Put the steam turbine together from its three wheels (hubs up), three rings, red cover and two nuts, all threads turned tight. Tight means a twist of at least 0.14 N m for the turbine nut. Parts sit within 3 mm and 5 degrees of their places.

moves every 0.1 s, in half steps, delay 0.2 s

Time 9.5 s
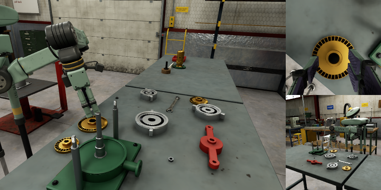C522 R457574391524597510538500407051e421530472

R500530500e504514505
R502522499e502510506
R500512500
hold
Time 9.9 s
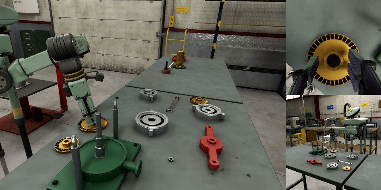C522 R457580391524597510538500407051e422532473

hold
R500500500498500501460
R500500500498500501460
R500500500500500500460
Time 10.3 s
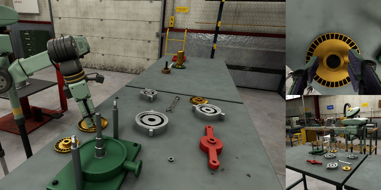C522 R457581391524597509538500407050e422533473

R500500500500500500460
R500500500500500500463
hold
hold
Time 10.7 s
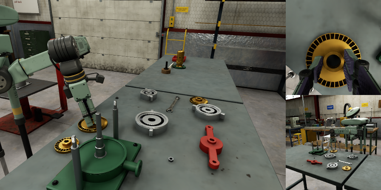C522 R457581391524597509538500407037e422533473

hold
R499496498
R495472497500502500500
R489442493500504500500
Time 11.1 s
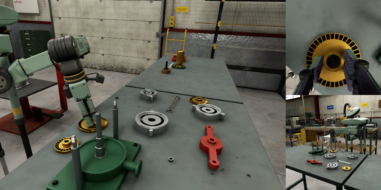C522 R457581391524597509538500407036e422533473

R475414481500512500500e490460482
R464402466500522500500e489454474
R467400452501528497500e495456459
R483408442501532497500e502464447
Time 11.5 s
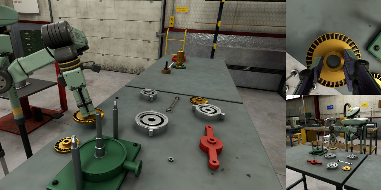C522 R453565387524597507529500404036e420526469

R504414429500534500500e507470432
R521422422500534500500e509476424
R538432418499534498500e510480415
R549444417499532498500e506486414
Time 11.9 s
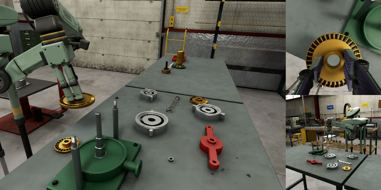C522 R452547373525597502505500400036e422519455

R557452416499532498500e504492408
R565458416499534498500e501498401
R568468417499530496500e496500398
R566480424499524496500e492504397
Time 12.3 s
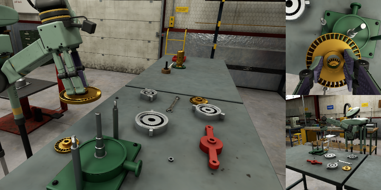C522 R464537355524597496481500402036e423517435

R551504443499516496500e495512428
R530526469e503516472
R515522489e504512494
R503508497e503504501
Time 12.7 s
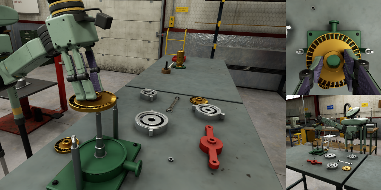C522 R474537343524597492469500405036e422520419

R500498500500500500500e499502503
Re498500501
hold
R498498501
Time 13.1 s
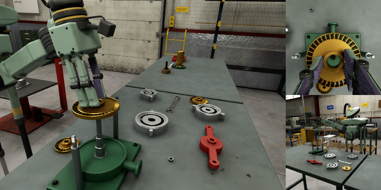C522 R475539342524597492468500405036e422520419

R501504502
R504516501
R504534501
R502550499
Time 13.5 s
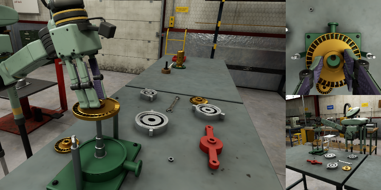C522 R475541342524597492468500405036e423521419

R501568502499500503500e520530529
R498576501e520532529
R499566503e516528524
R498544501
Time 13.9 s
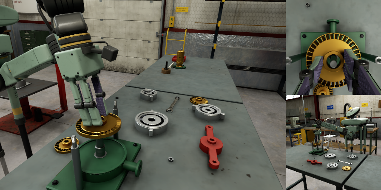C522 R476555342524597492469499405036e427528425

R498526501
R498516501
hold
R500498500
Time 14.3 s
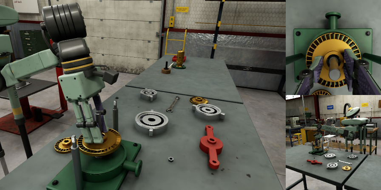C522 R476563342523597491469499405036e429531427

hold
hold
R498498501501500497500
R498502501
R498506501
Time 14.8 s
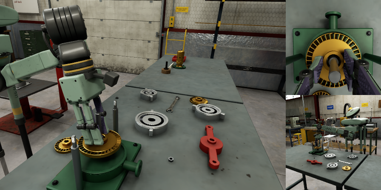C522 R476563342524597492469500405036e429531427

R500510500
R500510500
R498506501
hold
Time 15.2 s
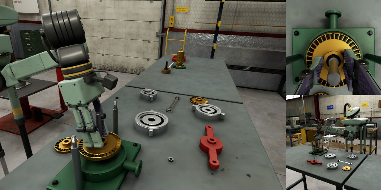C522 R476566342524597492469500405036e430533428

hold
R500496500
hold
R500498500
R498506501
R498514501
R501518502
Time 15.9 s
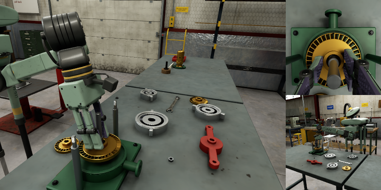C522 R476566342524597492469500405036e430533428

R500514500
R498510501
R500506500
hold
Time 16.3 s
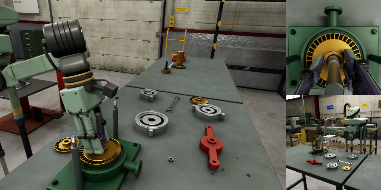C522 R476570342524597492469500405036e431535429

R500498500
hold
hold
R500500500500500500512
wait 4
